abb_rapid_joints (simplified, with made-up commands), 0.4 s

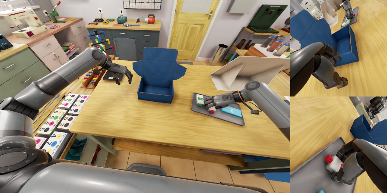R joints 13 67 -12 93 102 -74 -86, 528 -391 25, 23 -2 -97, 2 100 -1, 38, tips 17 20 123, 26 75 125, 6 75 124, -15 71 121. L joints 39 64 -30 105 98 -68 -34, 578 197 143, 2 -8 -100, -34 94 -8, 51, tips 17 -13 124, 27 -81 125, 6 -81 124, -16 -81 121. Torso joints 713. Base. Head 7 50. Camera 126 9 563, 63 7 -77, 11 -99 0
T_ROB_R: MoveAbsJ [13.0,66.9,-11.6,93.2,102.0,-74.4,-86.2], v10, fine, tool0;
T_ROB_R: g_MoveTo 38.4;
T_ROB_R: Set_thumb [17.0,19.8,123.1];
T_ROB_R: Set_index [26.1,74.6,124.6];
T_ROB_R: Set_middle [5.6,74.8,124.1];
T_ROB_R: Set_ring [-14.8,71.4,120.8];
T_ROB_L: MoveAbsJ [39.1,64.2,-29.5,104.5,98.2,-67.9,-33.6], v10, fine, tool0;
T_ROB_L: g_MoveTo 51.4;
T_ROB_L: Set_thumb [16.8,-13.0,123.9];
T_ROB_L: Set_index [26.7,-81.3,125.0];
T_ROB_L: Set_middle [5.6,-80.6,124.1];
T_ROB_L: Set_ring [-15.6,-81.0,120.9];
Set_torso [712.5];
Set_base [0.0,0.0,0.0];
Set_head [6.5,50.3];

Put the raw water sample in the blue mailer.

T_ROB_R: MoveAbsJ [13.2,68.9,-9.5,95.3,103.6,-76.1,-83.9], v80, fine, tool0;
T_ROB_R: g_MoveTo 23.4;
T_ROB_R: Set_thumb [17.7,31.1,121.1];
T_ROB_R: Set_index [25.1,66.4,123.4];
T_ROB_R: Set_middle [5.6,71.6,123.2];
T_ROB_R: Set_ring [-14.8,70.0,120.5];
T_ROB_L: MoveAbsJ [39.0,64.3,-29.4,104.6,98.2,-67.9,-33.7], v10, fine, tool0;
T_ROB_L: g_MoveTo 51.6;
T_ROB_L: Set_thumb [16.9,-13.3,123.9];
T_ROB_L: Set_index [26.6,-80.8,125.0];
T_ROB_L: Set_middle [5.6,-80.7,124.1];
T_ROB_L: Set_ring [-15.3,-80.9,120.8];
